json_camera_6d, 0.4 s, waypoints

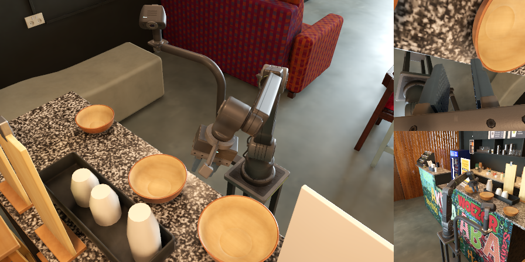R 16 86 820, -32 68 66, -94 -32 -14, 30. Camera 705, 0 -75 -67
{"arm": {"position": [0.016, 0.086, 0.820], "rotation": [-0.119, 0.664, -0.738, -0.938, -0.319, -0.135], "gripper": 0.030}}

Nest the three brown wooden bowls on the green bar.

{"arm": {"position": [-0.027, 0.111, 0.839], "rotation": [-0.121, 0.663, -0.739, -0.938, -0.320, -0.133], "gripper": 0.030}}
